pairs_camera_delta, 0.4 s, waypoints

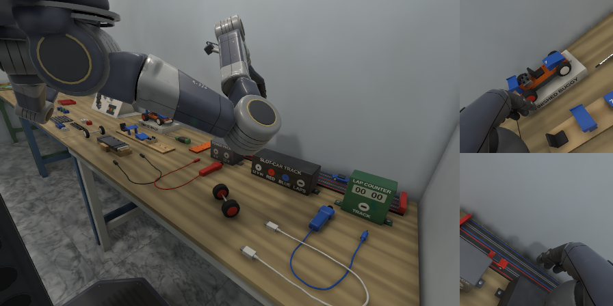R 51 -164 729, -4 91 40, 62 -29 72, 96, tips 15 -12 123, 21 106 124, 4 106 125, -13 107 122, -28 104 102. L -610 -271 1086, -4 91 40, -62 29 -72, 96, tips 15 12 123, 21 -106 124, 4 -106 125, -13 -107 122, -28 -104 102. Base. Camera 414, 4 -91 -41

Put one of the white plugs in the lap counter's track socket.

R: position x=+0 y=+0 z=+0 rotation rx=+0.1 ry=+0.0 rz=+0.0 grip=-24 index index_x=-6 index_y=+0 index_z=+0 middle middle_x=+2 middle_y=-63 middle_z=-43 ring ring_x=+2 ring_y=-68 ring_z=-42 little little_x=+7 little_y=-62 little_z=-13 | L: position x=+0 y=+0 z=+0 | base forward=+0 left=+0 turn_left=+0.0
